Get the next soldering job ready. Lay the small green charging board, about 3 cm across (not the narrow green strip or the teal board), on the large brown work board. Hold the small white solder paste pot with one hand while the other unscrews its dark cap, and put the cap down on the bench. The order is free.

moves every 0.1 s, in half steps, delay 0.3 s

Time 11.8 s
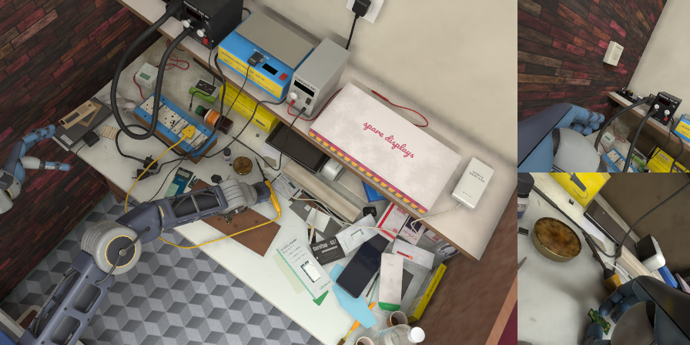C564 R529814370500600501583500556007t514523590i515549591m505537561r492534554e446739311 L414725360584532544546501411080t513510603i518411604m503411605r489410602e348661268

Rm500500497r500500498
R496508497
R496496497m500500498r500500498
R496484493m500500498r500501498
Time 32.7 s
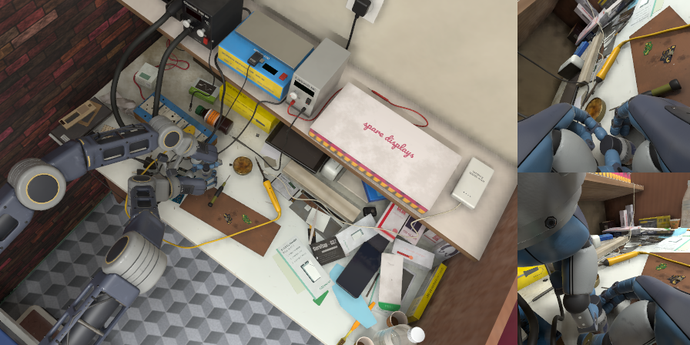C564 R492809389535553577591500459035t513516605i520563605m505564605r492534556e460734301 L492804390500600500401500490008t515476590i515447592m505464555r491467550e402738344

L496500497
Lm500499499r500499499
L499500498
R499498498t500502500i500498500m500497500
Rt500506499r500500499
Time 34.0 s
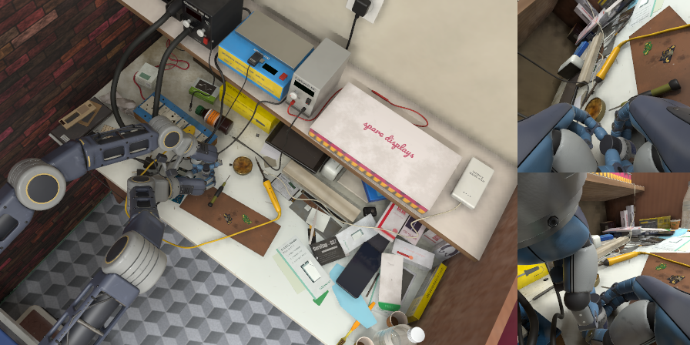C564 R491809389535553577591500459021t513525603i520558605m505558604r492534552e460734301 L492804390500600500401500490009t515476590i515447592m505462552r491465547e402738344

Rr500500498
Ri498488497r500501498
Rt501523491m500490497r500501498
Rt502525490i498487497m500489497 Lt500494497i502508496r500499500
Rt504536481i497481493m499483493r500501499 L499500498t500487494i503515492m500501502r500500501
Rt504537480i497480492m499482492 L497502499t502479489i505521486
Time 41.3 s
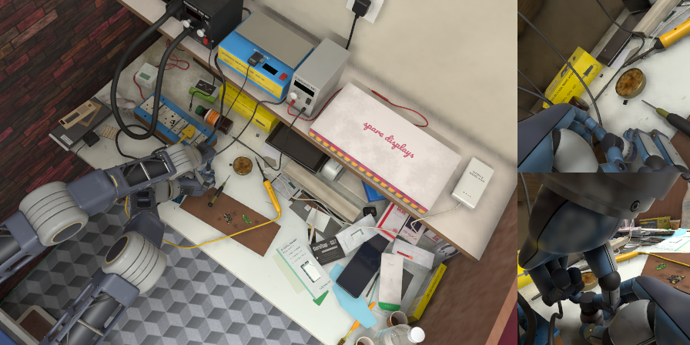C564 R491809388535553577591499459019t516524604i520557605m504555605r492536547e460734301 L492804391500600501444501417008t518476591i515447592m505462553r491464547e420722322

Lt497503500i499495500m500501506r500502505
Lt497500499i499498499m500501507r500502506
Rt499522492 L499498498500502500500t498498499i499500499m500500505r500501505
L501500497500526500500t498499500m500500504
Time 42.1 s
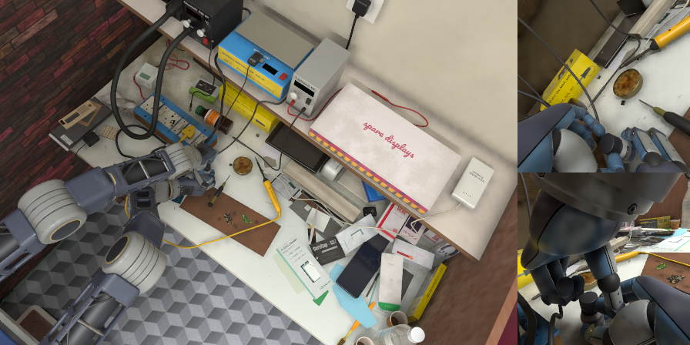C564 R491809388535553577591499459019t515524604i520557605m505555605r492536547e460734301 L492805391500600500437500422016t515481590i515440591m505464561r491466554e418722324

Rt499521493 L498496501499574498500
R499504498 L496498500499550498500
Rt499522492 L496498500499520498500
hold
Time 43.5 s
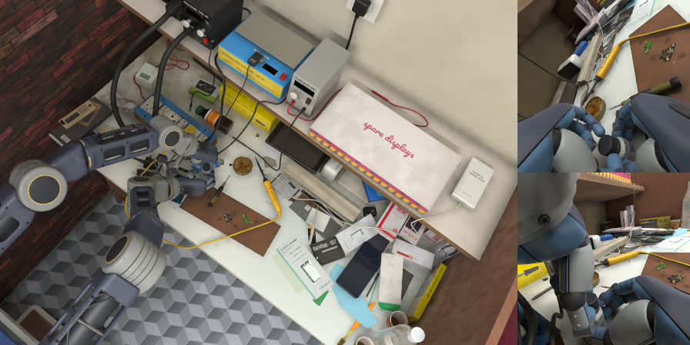C564 R491809389535553577591499459020t514524604i520556605m505555605r492536547e460734301 L492805391500600500400500490015t514480591i514441591m505464562r491466555e403739344

L499498498t500500499i500502499
Lt501497498i501504498m500500498r500500498
R499504498 Lt500494498i501506497m500500497
L499498498500486500500r500500498
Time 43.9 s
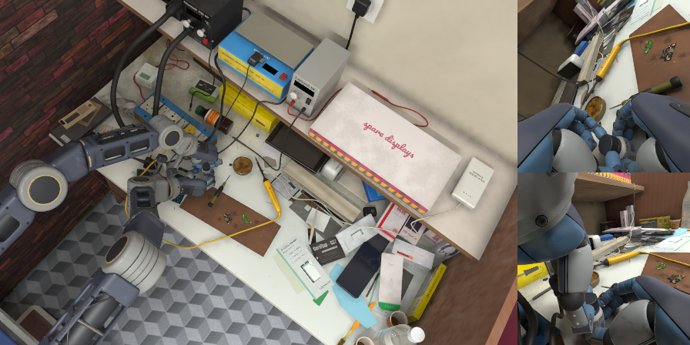C564 R491809389535553577591499459020t513524604i520556605m505555605r492536547e460734301 L492805391500600500400500490011t514478591i515446592m505464562r491466555e403739344

L501498497500452500500t500493498i501508497m500500497r500500498
L498498496500426500500m500500497r500500498
L496498497500420500500t502493498r500500498
L497498499500420500500m500500497r500500498
L497498499500418500500r500500498
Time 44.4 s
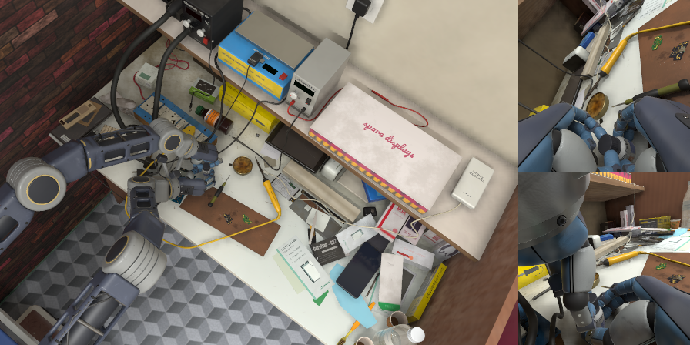C564 R491809389535553577591499459020t513524604i520557605m505555605r492536547e460734301 L492805391500600500403500474008t513476590i515447591m505464559r491466553e403733342

L497498499503414501500
L497496499503424501500t501496498i501505498m500500499
L499496498503458501500t500499500i500501500m500500501r500500501
Rt499522492i498489497m501491497 L500498500503486501500t499502500i500498500
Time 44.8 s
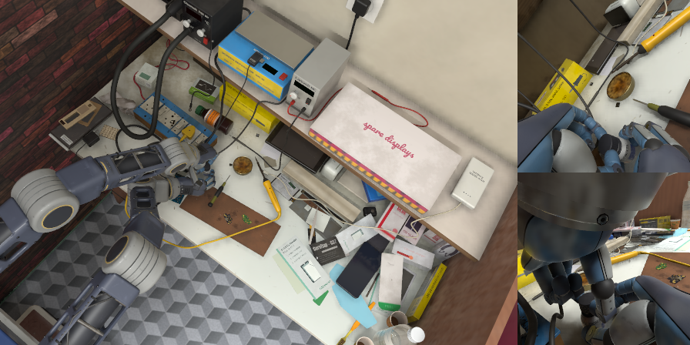C564 R491809389535553577591499459020t513524604i520556605m505555605r492536547e460734301 L492805391500600499430499429008t514476590i515447591m505464556r491466550e417722326

R496504497 L500498500t499504500i500496500
L499498498500500500500t499505500i499496499
Li499497500
L499498498t500501500i500497500m500500501
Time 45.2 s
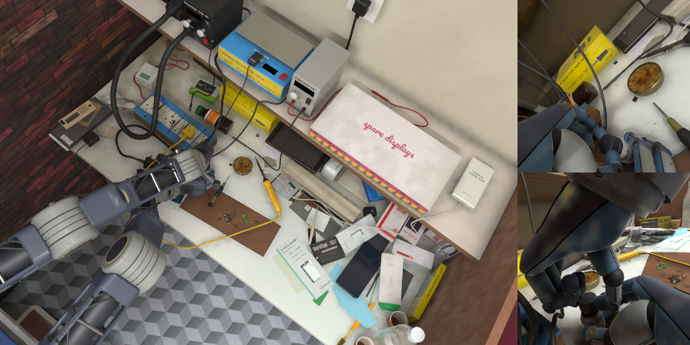C564 R491809389535553578591499459020t513524604i520557605m505556605r492536547e460734301 L492805391500600500467500406009t514477591i515446592m505464556r491466550e426726316

R499504498 Li500498500m500500503r500500503
L499498498500512500500m500500505r500500504
R498504496 L499500498500544500500
L499500498498572501500m500500503r500500502
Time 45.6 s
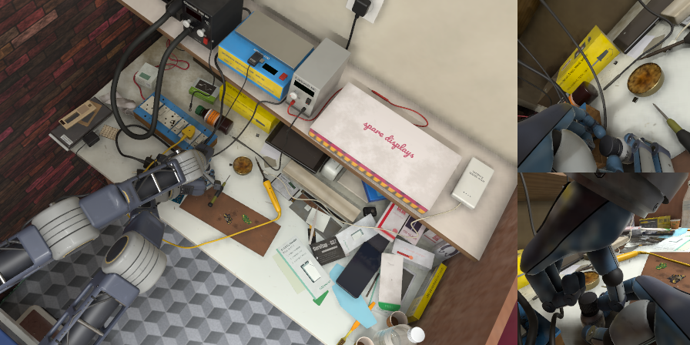C564 R491809389535553577591499459020t513524604i520557605m506556605r492536547e460734301 L492805391500600500467500406016t513482591i514442591m505464556r491466550e426726316

L501498497500582500500
R497504499 L501496497500582500500m500500501r500500501
L501496497500582500500
R498504496 L502494499499584498500
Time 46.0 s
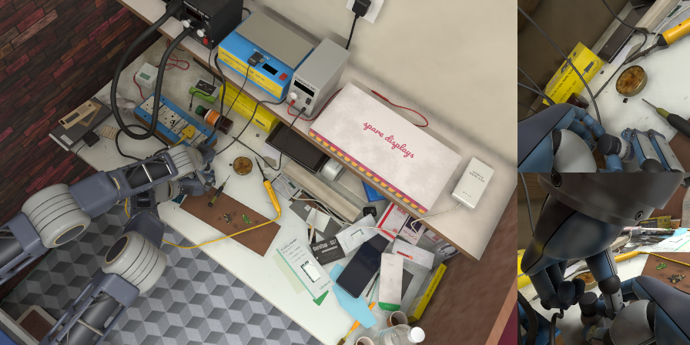C564 R491809389535553578591500459020t513524604i520557605m506556605r492536547e460734301 L492805391500600500447500415016t513481591i514441591m505464561r491466554e419723323

L498494501499578498500
L495496503499546498500
R499504498 L497498499499516498500
hold
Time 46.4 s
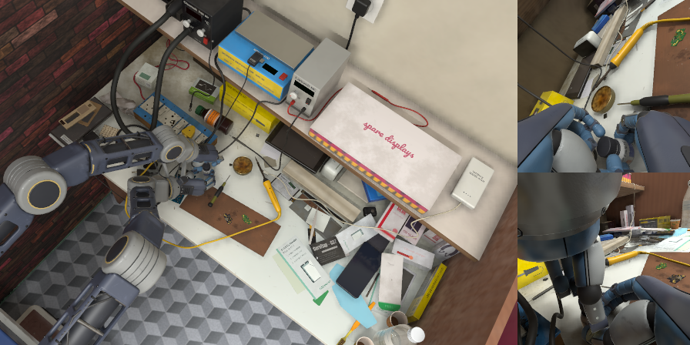C564 R491809389535553577591499459020t513524604i520557605m506556605r492536547e460734301 L493805390499600501407499462016t514481591i514441591m505464562r491466555e404732341

L499500498t501495500i500505500
hold
R497504499 L499498498
Lt500497500i500505500
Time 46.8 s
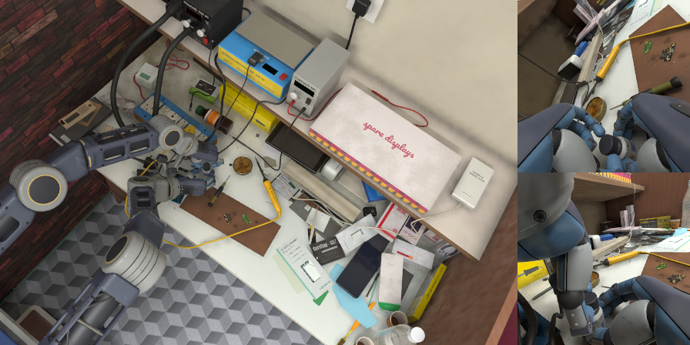C564 R491809389535553577591499459020t513524604i520557605m506556605r492536547e460734301 L492804391500600501400500491016t514481591i514441591m505464562r491466555e403739344

Lt500501499i500501499
Lt500499498i501504498m500500499r500500499
Lt500495497i501506497m500500497r500500497
hold
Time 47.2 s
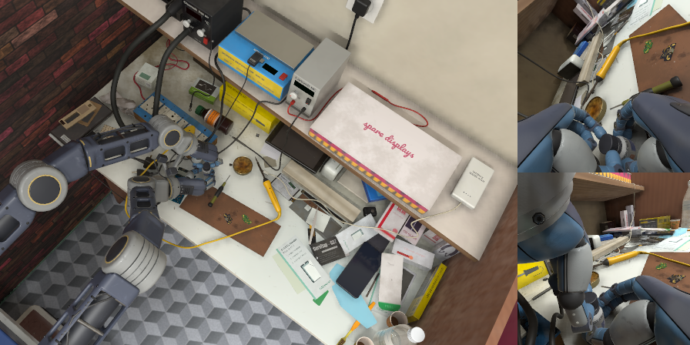C564 R491809389535553577591499459020t513524604i520557605m506556605r492536547e460734301 L492805391500600500400500491009t514477591i514445592m505464562r491466555e403739344

L499498498500490500500t501493498i501507498m500500497
L498498496500460500500m500500497r500500498
L498498496500430500500r500500498
L498500496500418500500m500500497r500500498
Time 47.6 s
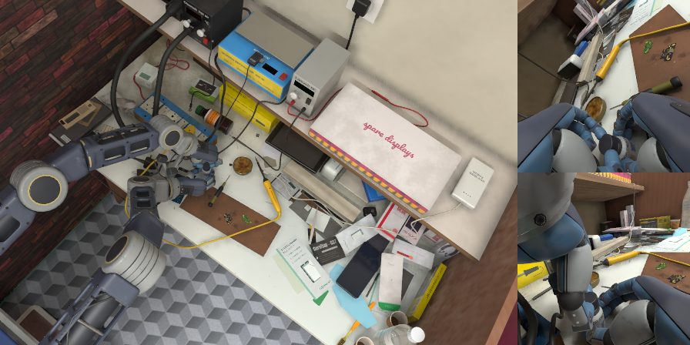C564 R491809389535553577591499459020t513524604i520557605m506556605r492536547e460734301 L492805391500600500400500491008t514476590i515447591m505464560r491466553e403739344

R499504498 L497500499500418500500r500500498
L497498499500418500500
L497498499500416500500m500500498r500499498
L497496499503420501500
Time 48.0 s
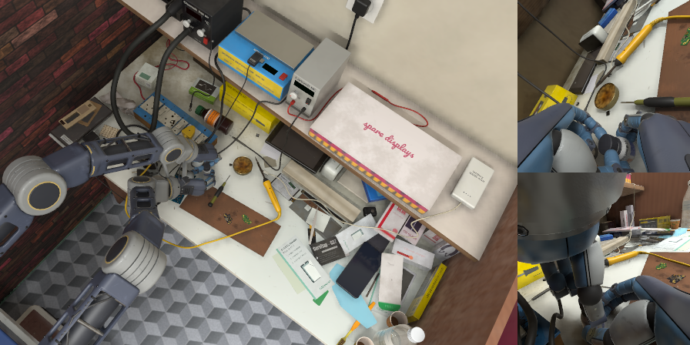C564 R491809389535553577591499459020t513524604i520557605m506556605r492536547e460734301 L492805391500600500410500456008t514476590i515447592m505464557r491466551e408726336

L500496500503450501500
R496504497 L500496500i501507497m500499499r500499498
hold
R496504497t501522492i499488497m498491496 L499498498502500499500
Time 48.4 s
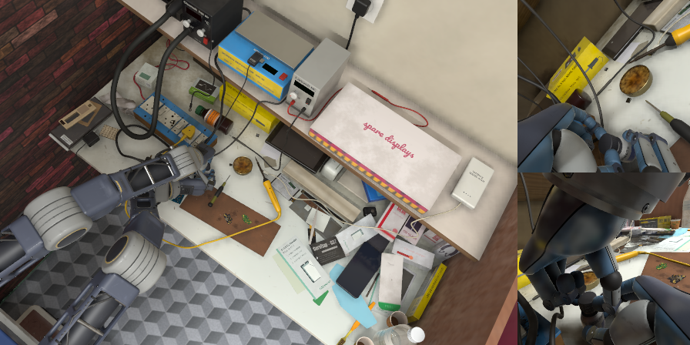C564 R491809389535553578591499459020t513524604i520557605m506556605r492536547e460734301 L492805391500600499453499412008t515476590i515447592m505464554r491465549e424725318

hold
hold
L500498500t501496499i501505498
R498504496 Lt500499499i500502499
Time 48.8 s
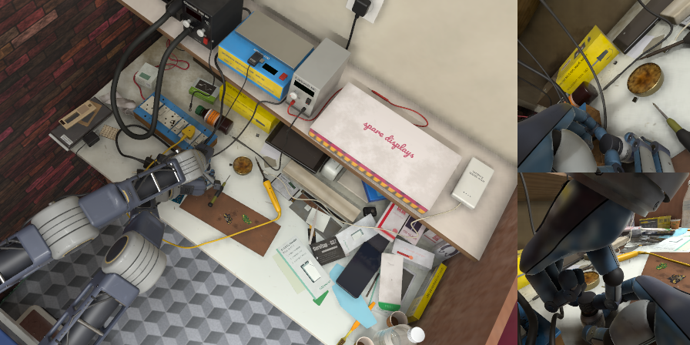C564 R491809389535553578591499459020t513524604i520557605m506556605r492536547e460734301 L492804391500600500467500406008t514476590i515447592m505463553r491464547e426726316

Lt500501500i500499500
Lt500503500i500497500
Lt499505500i499495500
hold
L499498498
Lt500499500i500498500m500501503r500501503
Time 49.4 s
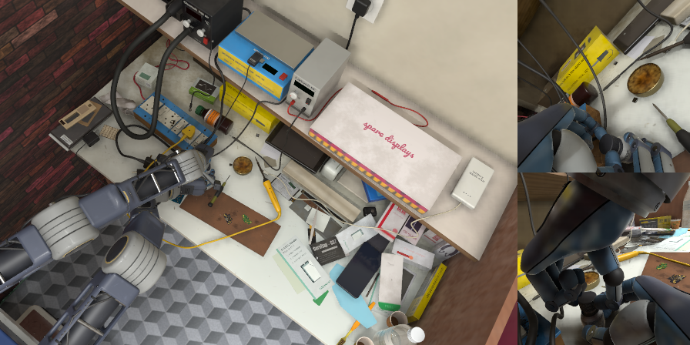C564 R491809389535553578591499459020t513525604i521557606m505556605r492536547e460734301 L492804391501600500467501406011t514478591i515446592m505463553r491464547e426726316

L499498498500506500500m500500505r500501504
L499498498498536501500m500500506r500501504
L499500498498568501500m500500505r500501505
L499498498500582500500m500500504r500501504
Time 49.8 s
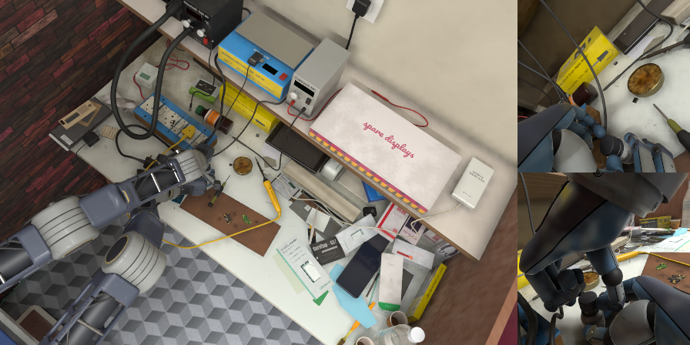C564 R491809389535553578591499459020t513525604i521557606m505556605r492536547e460734301 L492804391500600500467501406017t513482591i514442592m505463553r491464547e426726316

R497504499 L501496497502582499500m500500503r500501504
L501496497500582500500
L501496497500584500500
R498504496 L498494501499582498500
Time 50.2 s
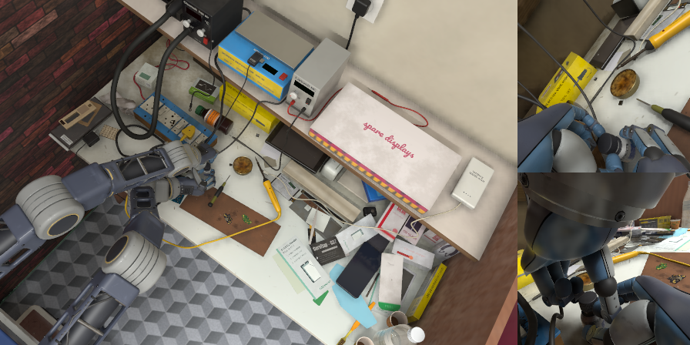C564 R491809389535553578591499459020t513525604i521557606m505556605r492536547e460734301 L492805391499600500431499428015t514480591i514441592m505463560r491466553e415723328

R498504496 L496496502499552498500
L496500500499518498500
L498498496499504498500
Lt501496500i501505500
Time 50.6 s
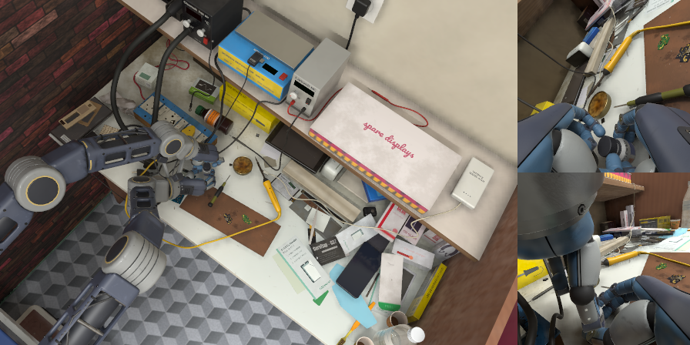C564 R491809389535553577591499459020t513525604i521557606m505556605r492536547e460734301 L493804390499600501403499475015t514480591i514441592m505463562r491466555e403735343

R497504499 L499498498t501495500
Li501505500
Li499500500
Lt500502500i500502499
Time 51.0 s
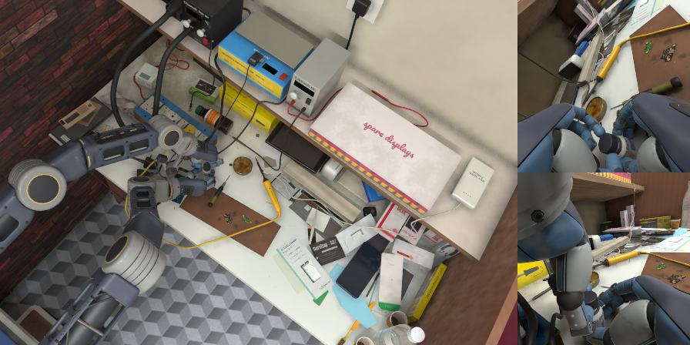C564 R491809389535553578591499459020t513525604i521557606m505556605r492536547e460734301 L492804391500600500400500490015t514480591i514441592m505463562r491466555e402739344

Lt500500499i500505498m500500499r500500499
Lt500497498i501507497m500500497r500500497
Lt500495498i501507497
L499498498500496500500t501494498i502508497m500500497
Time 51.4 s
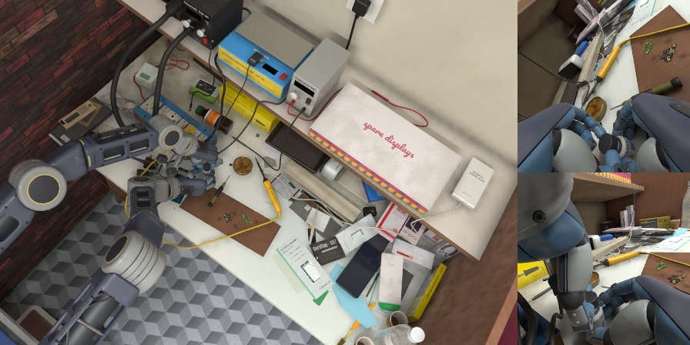C564 R491809389535553577591499459020t513525604i521557606m505556605r492536547e459734301 L492804391500600500400500490010t514477591i514444592m505463562r491466555e403739344

L499498498501468502500t501493498m500500497r500500498
L499498498501434502500i501507497r500500498
L496500497500418500500m500500497r500500498
L496500497499418498500r500500498
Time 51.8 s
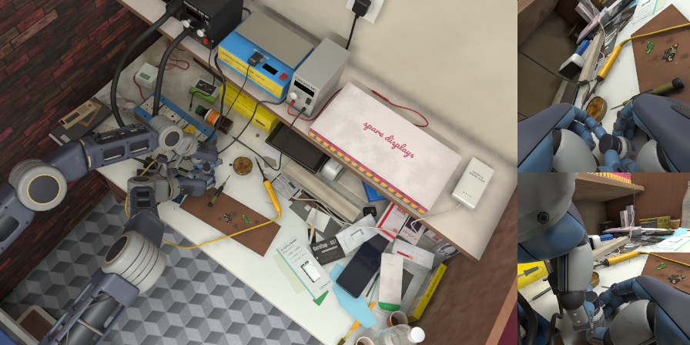C564 R491809389535553577591499459020t513525604i521557606m505556605r492536547e460734301 L492805391500600500401500486008t514476590i515447591m506463558r491466552e403738344

R499504498 L496498500500418500500m500500498r500499498
Ri498487496m501491497 L496498500500416500500m500500498r500499498
L497496499503416501500t501495498i501506498
L500496500503442501500t500498499i500503499m500499500r500501500
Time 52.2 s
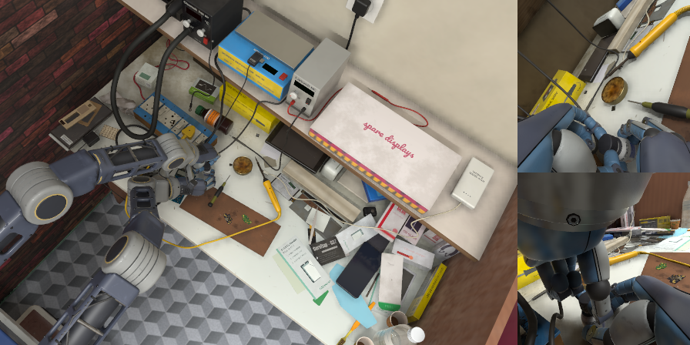C564 R491809389535553577591499459020t513525604i521557606m505556605r492536547e460734301 L492805391500600499426499433008t514476590i515447591m506463555r491466550e411724333

R497504499 Lt500501500i500499500m500500501r500501501
L498496501502496499500t500503500i500497500
R496504497 Lt499505501i499496500
L499498498
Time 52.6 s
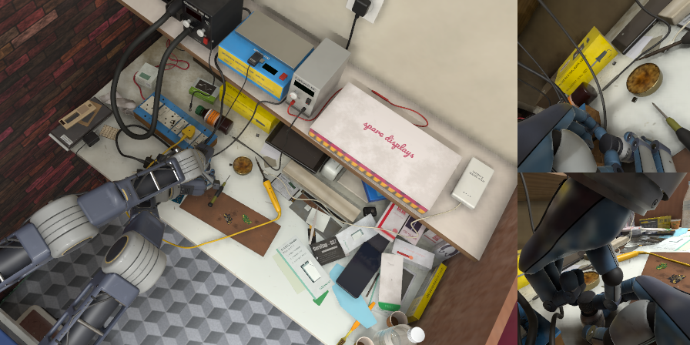C564 R491809389535553578591499459020t513525604i521557606m506556605r492536547e459734301 L492804391500600500466500406009t514476590i515447592m506463554r491466549e425726317

Lt499502500
Lt500500499i500498500m500500502r500500502
L499498498500502500500m500500505r500500504
L499498498500532500500t501499500m500500505r500500504
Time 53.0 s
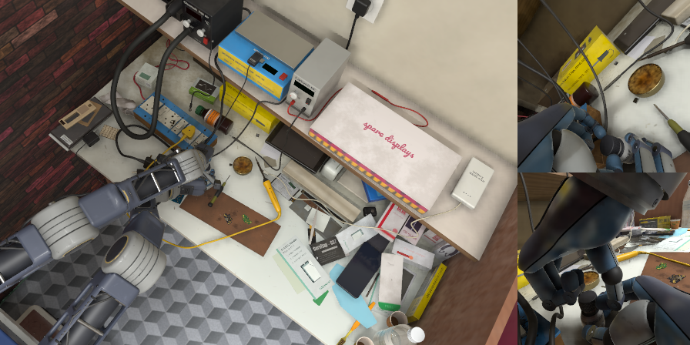C564 R491809389535553577591499459019t513525604i521557606m506556605r492536547e459734301 L492804391500600500467500406015t513481591i514443592m506463555r491466549e426726316

L499500498498568501500m500500505r500500504
R496504497 L499500498500582500500
L501496497502582499500
L501494497500582500500m500500501
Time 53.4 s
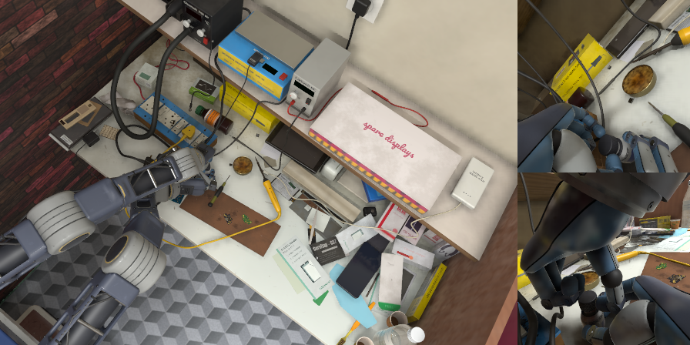C564 R491809389535553577591499459019t513525604i521557606m506556605r492536547e459734301 L492805391500600500451500413016t514481590i514441592m506463559r491467553e424724318

L502494499500584500500
R499504498 L500494500499584498500
L496496502499556498500
L495498503499522498500
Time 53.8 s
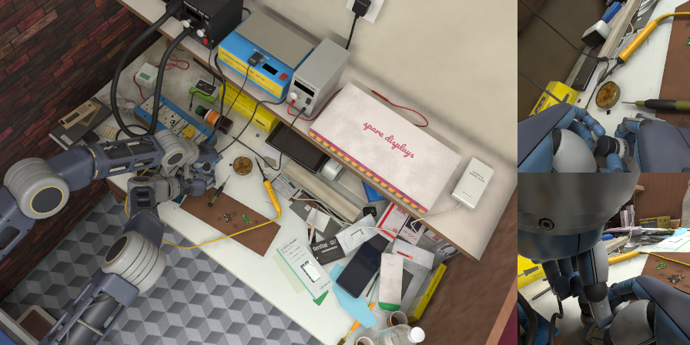C564 R491809389535553577591499459019t513525604i521557606m506556605r492536547e459734301 L492805390499600500413499451015t514480591i514441592m506463562r491467555e408726336

hold
Lt500497500i500504500
Rt502522492i497487496 Lt501495500i501505500
R496504497 L499498498i501505500
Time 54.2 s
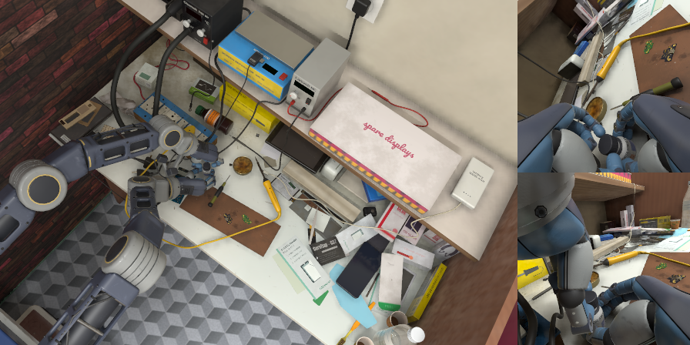C564 R491809389535553577591499459019t513525604i521557606m506556605r492536547e459734301 L492804391500600501400500490015t514480591i514441592m506463562r491467555e403739344

Li500503500
Lt500502499i500501499
Lt499499498i500504498m500500499
Lt500496498i501506497m500500497r500500498
